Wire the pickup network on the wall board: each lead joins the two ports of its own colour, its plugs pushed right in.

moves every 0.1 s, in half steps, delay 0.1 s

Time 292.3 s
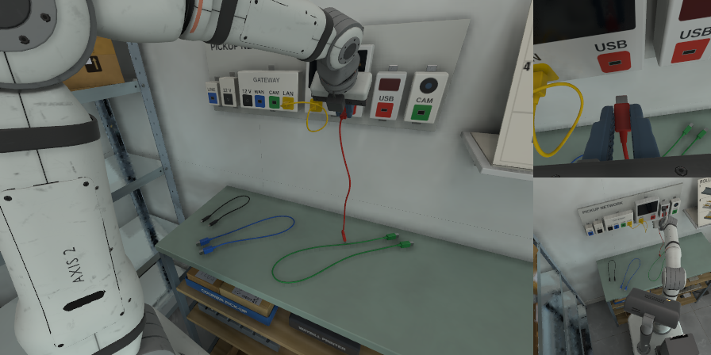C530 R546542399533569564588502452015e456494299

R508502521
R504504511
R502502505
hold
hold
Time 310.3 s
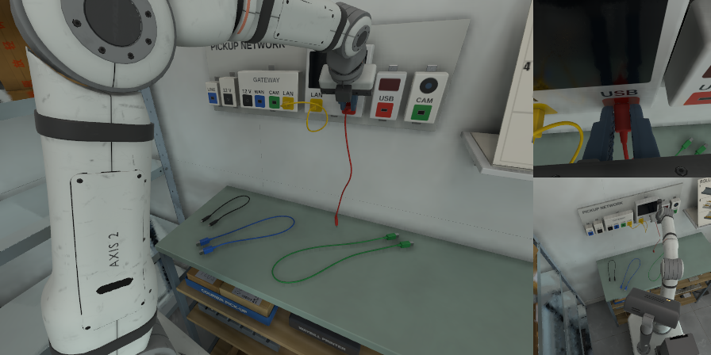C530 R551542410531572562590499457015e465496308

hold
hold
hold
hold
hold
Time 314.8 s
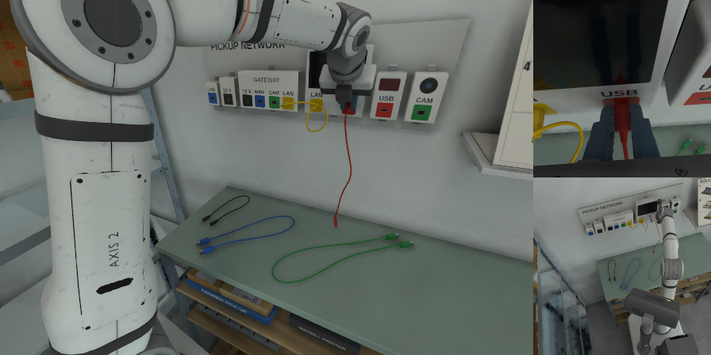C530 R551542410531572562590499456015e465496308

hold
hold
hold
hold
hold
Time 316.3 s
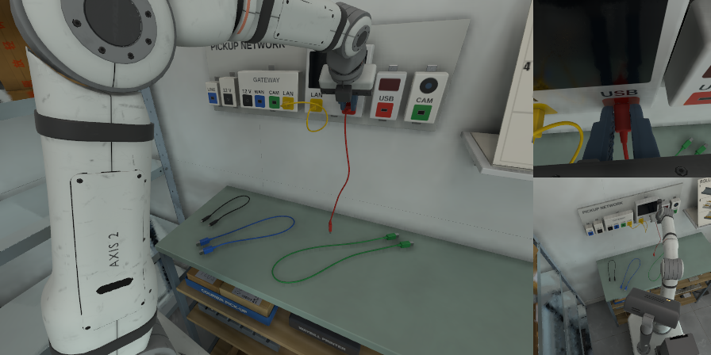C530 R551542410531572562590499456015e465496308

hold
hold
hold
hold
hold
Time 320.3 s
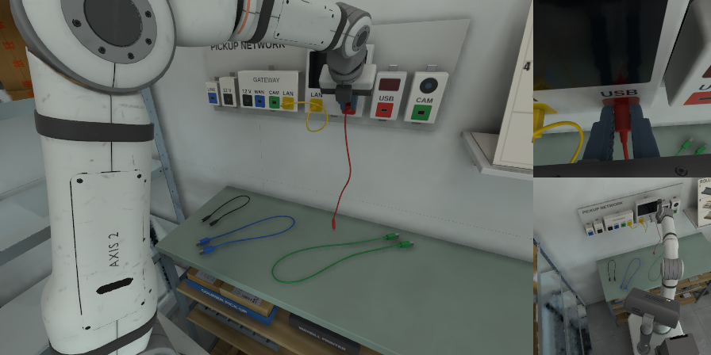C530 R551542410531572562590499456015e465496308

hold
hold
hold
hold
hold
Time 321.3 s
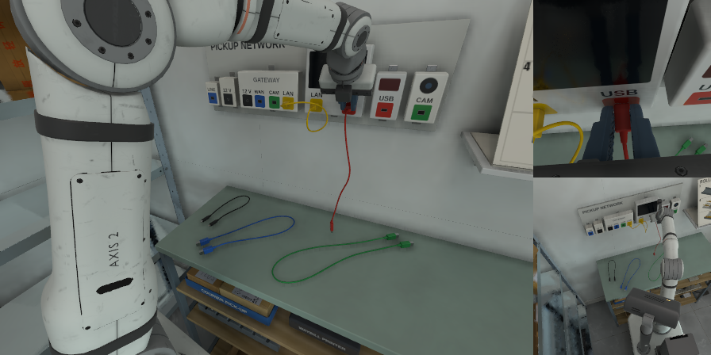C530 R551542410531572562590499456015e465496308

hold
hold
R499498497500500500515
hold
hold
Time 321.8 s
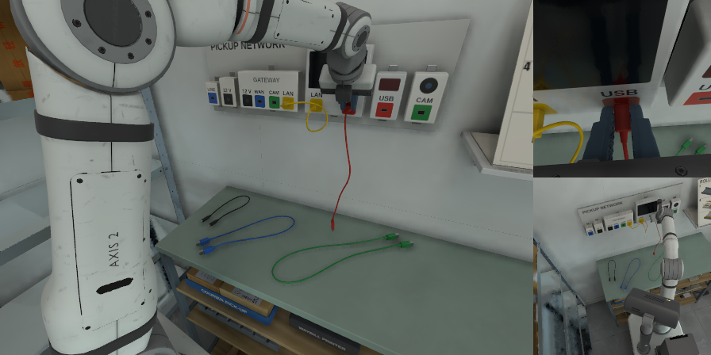C530 R551542410531572562590499457015e465496308

hold
hold
R499500502
hold
hold
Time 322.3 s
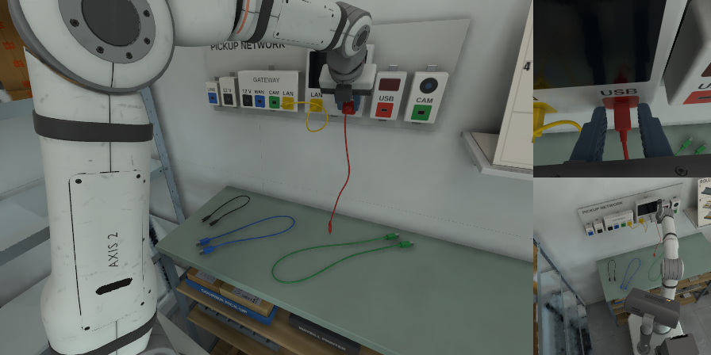C530 R551542409531572562590499456030e464496308

hold
R497494492
R493486483
R488474465499502502500
R487472449499506506500
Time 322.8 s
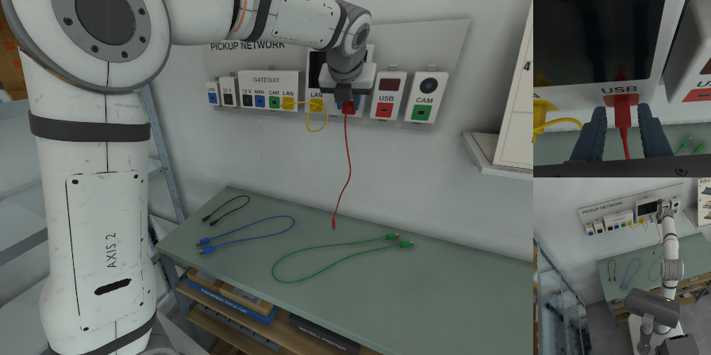C530 R550541408531572562590499457030e463496307

R495494431496514518500
R506526423494524531512
R515558427490530540500
R515578436487532547500
R509592444485532550500
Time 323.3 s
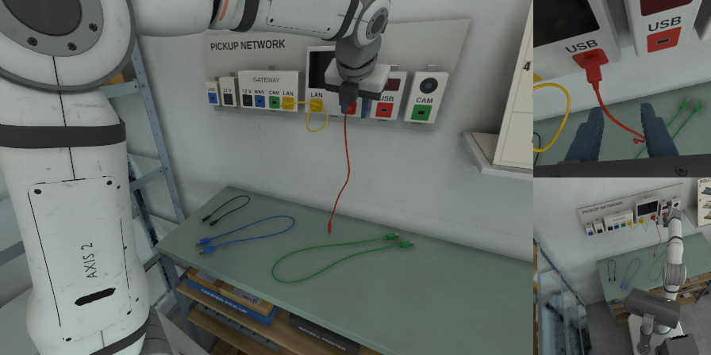C530 R550543391525580555581514443040e461495302

R505602452485532550500
R501610461484534548500
R500614467482534547500
R500618476481534544500
R501618480480534542500
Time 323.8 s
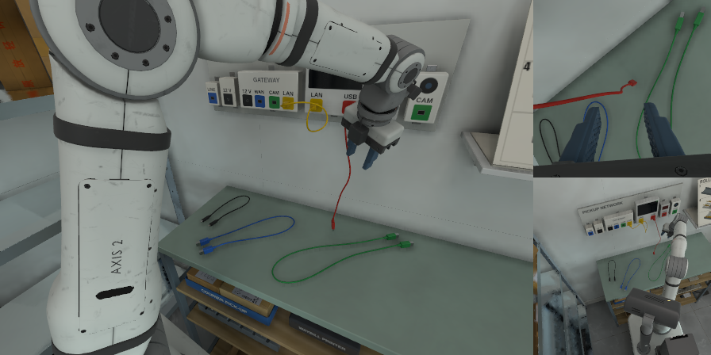C530 R551569379501592539550533420042e472498307

R499622488478534541500
R499624497478536542500
R504624511477536544500
R505616522477536544500
R505600540476530546500
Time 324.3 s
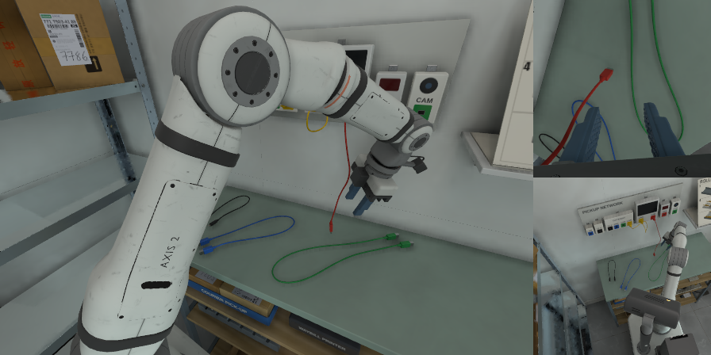C530 R551601377475594524509527404042e492509318

R505580554478524547500
R507554563483518545500
R508532566487512540500
R508512553492506527500
R506504534495502515500
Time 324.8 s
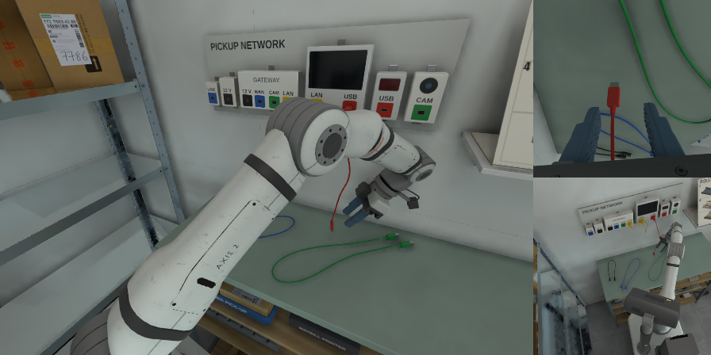C530 R553619391444581515483507402042e513534334

R504498515499500506500
hold
hold
hold
hold
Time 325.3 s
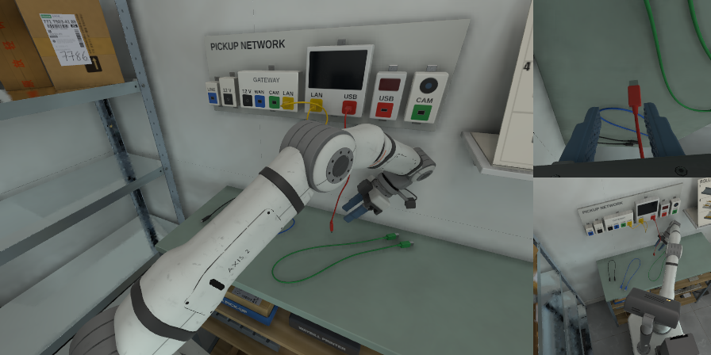C530 R554620395438577514482503402042e517541338

R500500500
R494504499
R485510495498498499500
R473520492496498500500
R463528489493496501500
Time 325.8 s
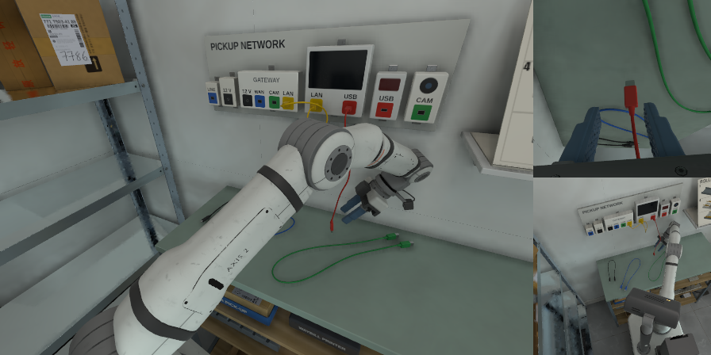C530 R552621395438578513483502402042e516540338

R462532491
R466532497496498500500
R475528501498500499500
R483522503
R491512500
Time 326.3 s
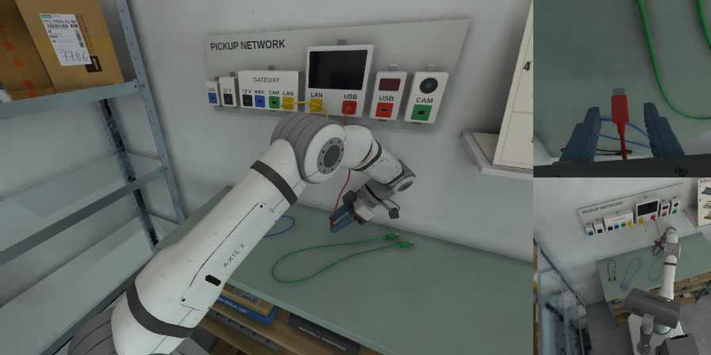C530 R543629394438578509484499401042e514538339

hold
hold
R500500500500500500460
R500500500500500500460
R500500500500500500460
hold
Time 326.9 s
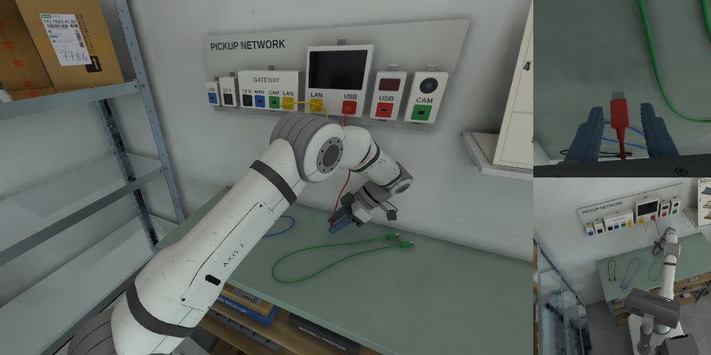C530 R543630394438578509484499401031e513538340

hold
hold
hold
hold
R498488495
R494474488
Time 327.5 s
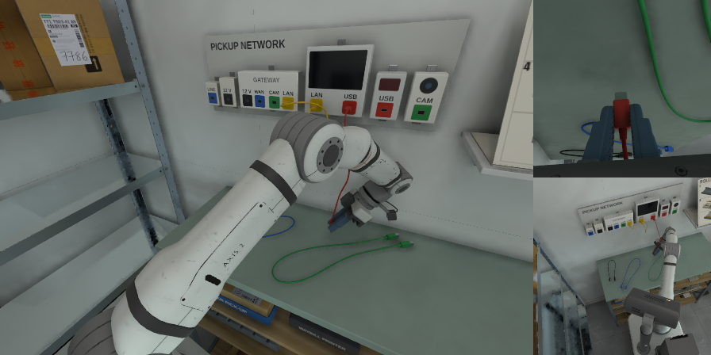C530 R543630394438578509484499401015e513538340

R493448481506506496500
R495424478513512495500
R504400478523518489500
R511388481526520482500
R520380485528516474500
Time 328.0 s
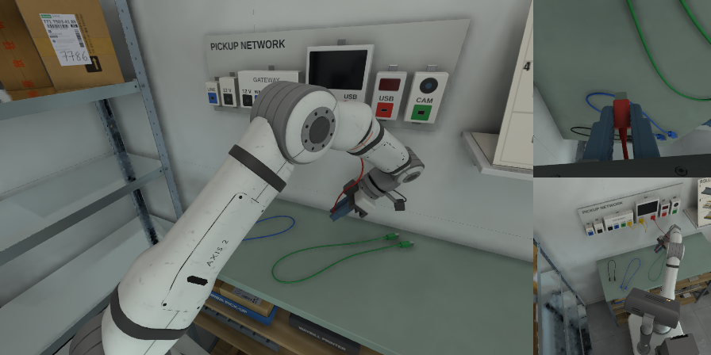C530 R543613389444579524475511404015e507525331

R526376488529508467500
R534376490525498461500
R536378490522490455500
R533386491519484451500
R530398492517478450500
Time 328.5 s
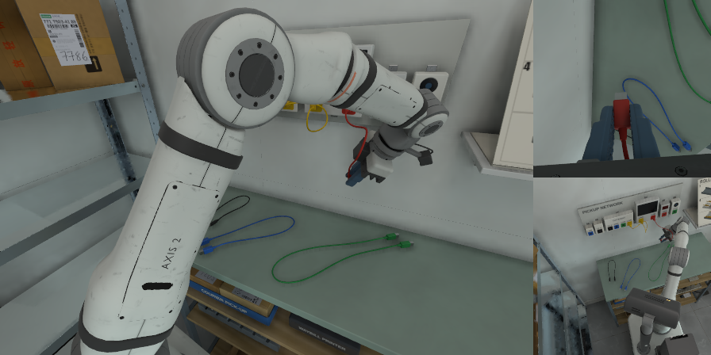C530 R551581386471585544483540410015e490507316

R528410493512474451500
R525420494510470452500
R520430492507468452500
R518438491506466450500
R518446491506464450500
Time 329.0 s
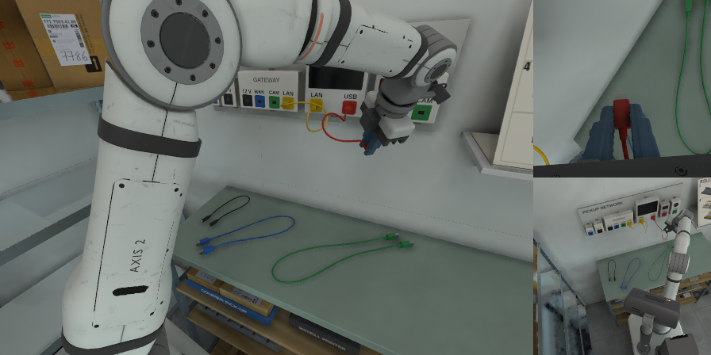C530 R557560384497587549526548416015e479500309

R515452492505464452500
R512462493505464452500
R510466498503464453500
R510468502503466453500
R510468507503466453500
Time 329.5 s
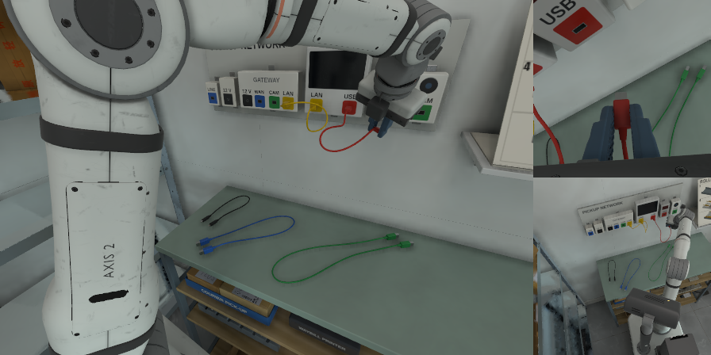C530 R561549383517582555569530434015e470497304

R512466517503468453500
R514464527502472454500
R519478535501478465500
R520494541501486479500
R519506535501494489500
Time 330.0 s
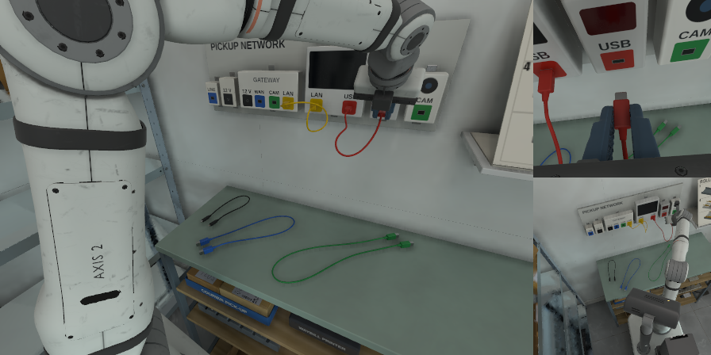C530 R564542389531572563589502454015e466496302

R512510526
R506506512500500500500
hold
hold
hold
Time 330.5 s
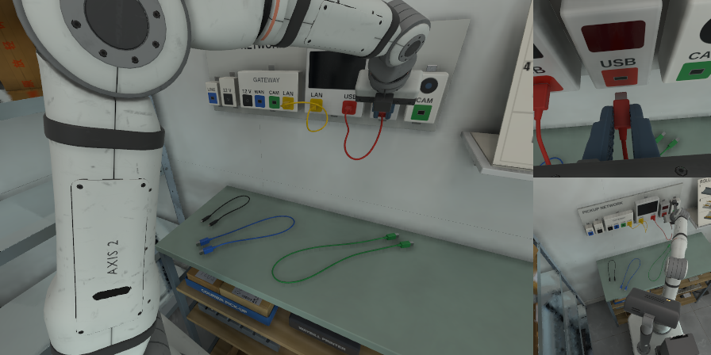C530 R567543394532571563589500455015e469497305

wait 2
R503500504
R506498507500498500500
R506500510
R506500510501498498500
R506500512
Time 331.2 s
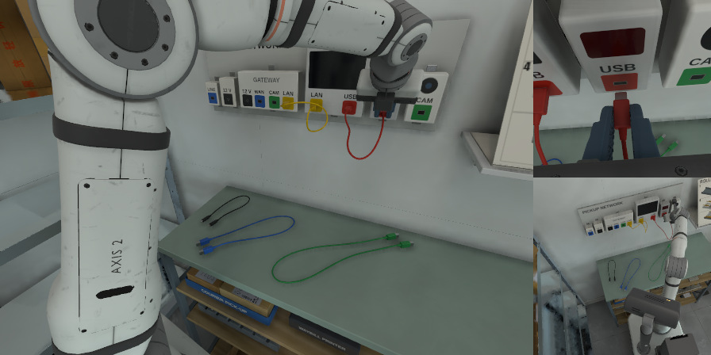C530 R568543395531571563590500456015e470497306

R507498514
R508500515
R509500518
R508498515
R508498515
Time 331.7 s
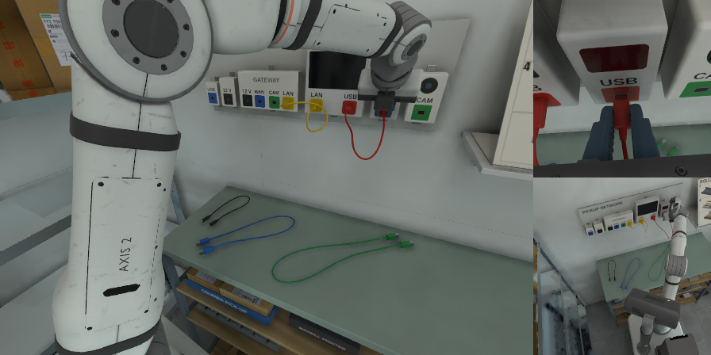C530 R569544398531571563590499457015e473498308

R509498518
R511498523
R513498524
R512498526
R510498520
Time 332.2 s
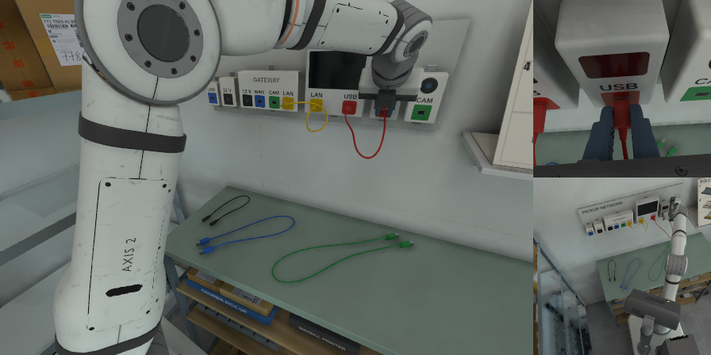C530 R570543399530572562590499457015e475499310

R507498517
R504498511
R502498505
R500498500504500500500
R499498497
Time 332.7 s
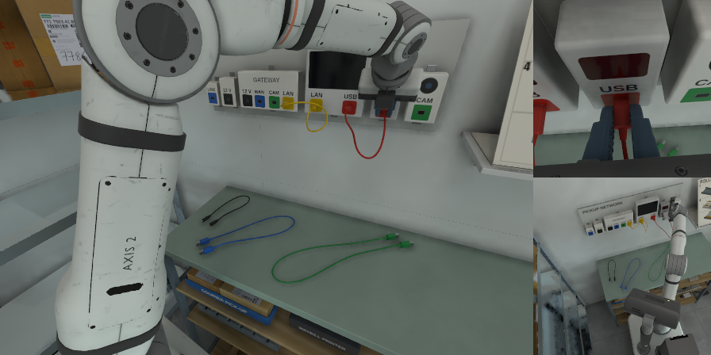C530 R570544400531571563590499456015e474499310

hold
hold
R499498497500500500515
hold
hold
hold
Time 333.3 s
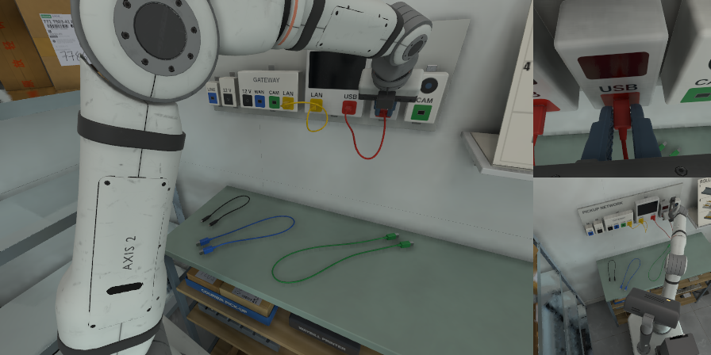C530 R570543399531571564590500457021e474499309

R498500499
hold
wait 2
R498494495
R493486486
R484470468
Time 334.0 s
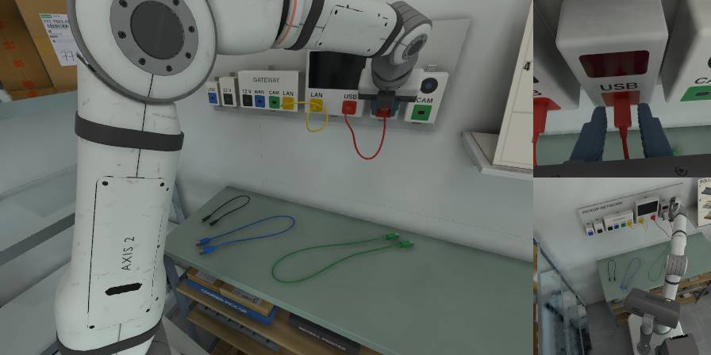C530 R570543399531571564590500457030e473499309

R479458452
R479454437503502499500
R489464426503504499500
R506494414505506498500
R521528410508508497513
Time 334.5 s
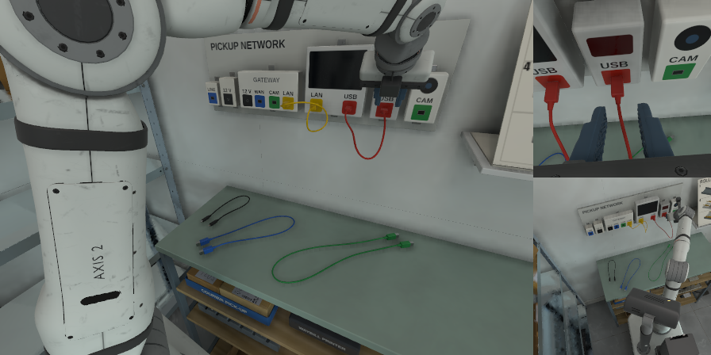C530 R566534386532569564589500455030e465496301

R529564416510512498500
R527590429508512497500
R526608446507512499500
R523616460504512500500
R521620475504512502500
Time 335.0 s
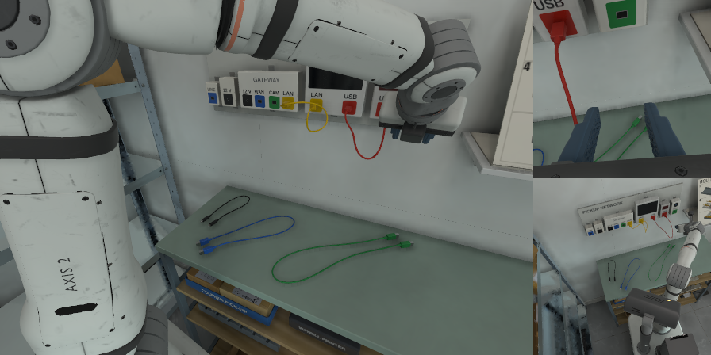C530 R572550366539564566585502448043e462494296

R520622485502512501500
R525622494500514500500
R527622504498516499500
R532622515496518500500
R536620526495518502500
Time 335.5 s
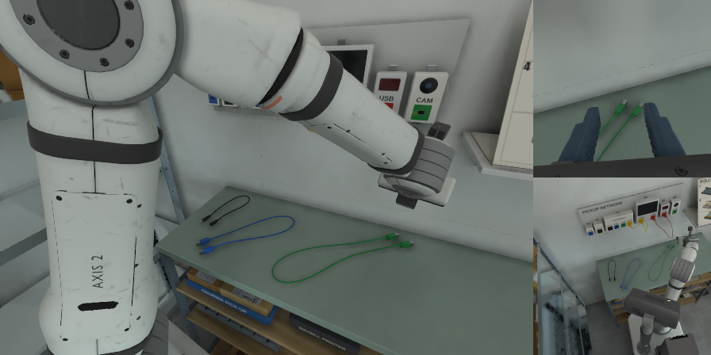C530 R578582363547563562578503438043e473497300

R543614536493518501500
R545610541490518502500
R541606544489518504500
R537602544491516505500
R532594540493512506500
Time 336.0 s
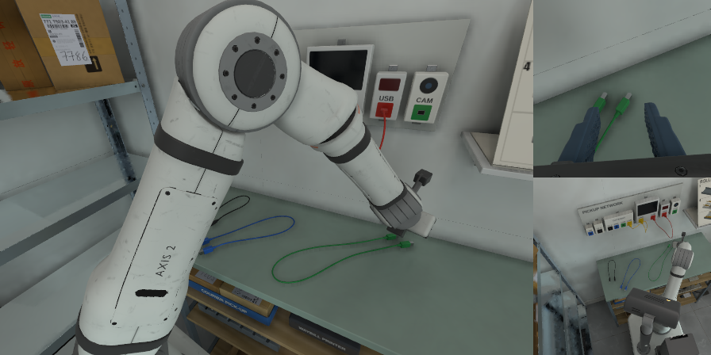C530 R588612372554568549568500426043e493508313

R527584531494508504500
R519562520
R513536510
R505514503
hold
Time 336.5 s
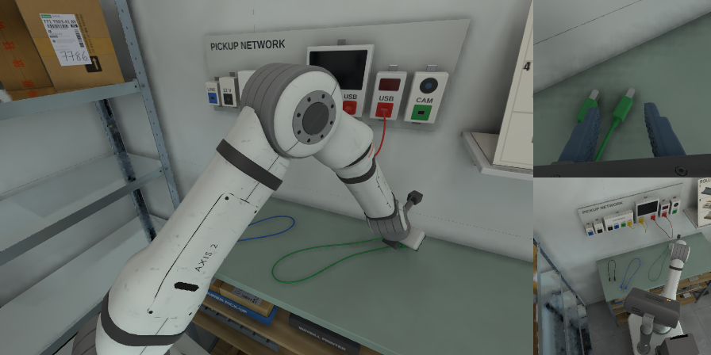C530 R593631379555572543563498422043e505519323

hold
hold
hold
R504508502500498500500
R506518505
R513526510502498501500
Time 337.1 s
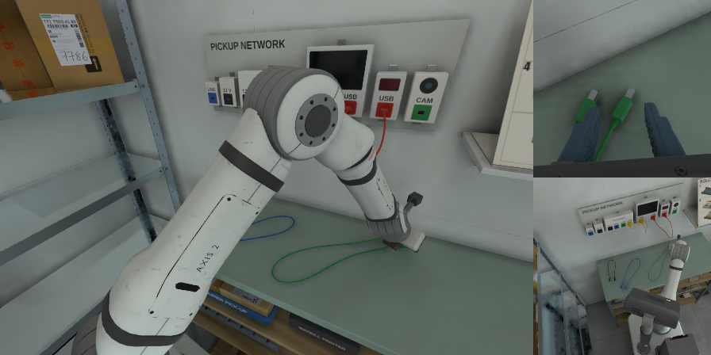C530 R594632379555572543563498423043e506520323

R515526511502498501500
R514522509
R510512507
hold
hold
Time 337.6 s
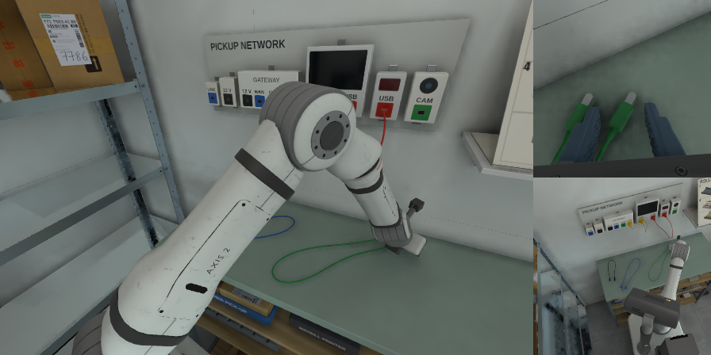C530 R597638381554572544564499423043e510525325

hold
R500500500500500500460
R500500500500500500460
R500500500500500500460
hold
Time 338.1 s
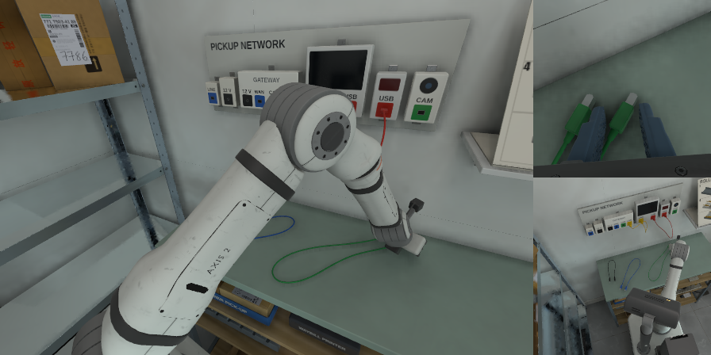C530 R597638381554572544564499423032e510525325

hold
hold
hold
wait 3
R498490495
R493480488
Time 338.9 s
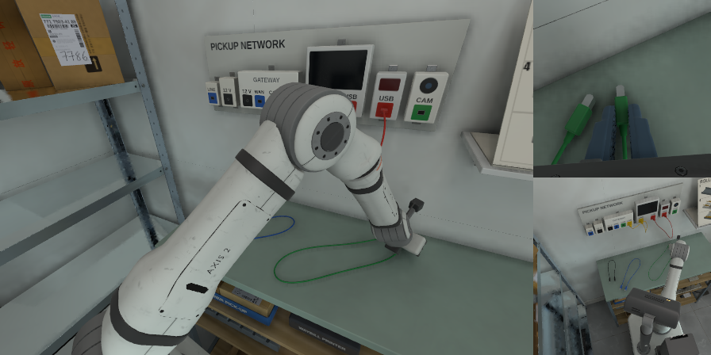C530 R597638381554572544564499423012e510525325

R485462475
R473452463497498501500
R455450450491494500500
R432460439487490500500
R407476434479486501500
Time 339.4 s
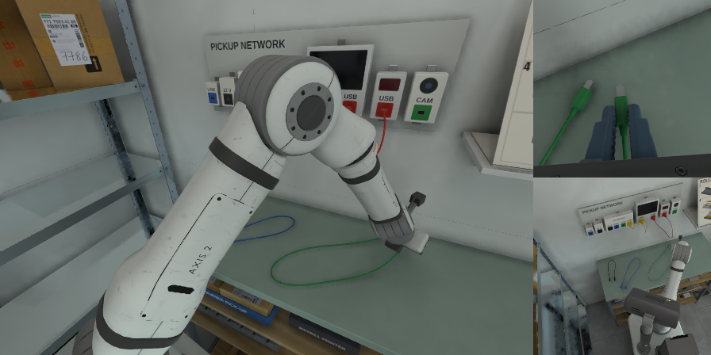C530 R590628373553573543566496425012e503516319

R388488433474486503500
R376496445469486505500
R372500457464488505500
R377500470462490502500
R384498478461492497500
